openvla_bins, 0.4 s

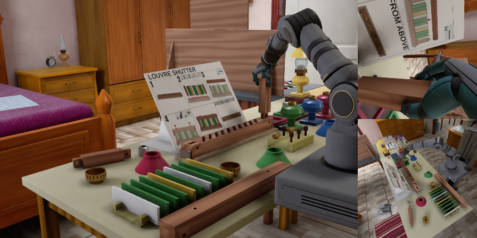R 339 -137 1616, 40 70 59, -70 -18 70, 27, tips 13 21 104, 20 60 105, 5 61 105. Base. Camera 479, -3 -97 -25

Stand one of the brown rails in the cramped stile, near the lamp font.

129 132 128 129 128 128 37 128 128 128 128 128 128 128 128 128 128 128 128
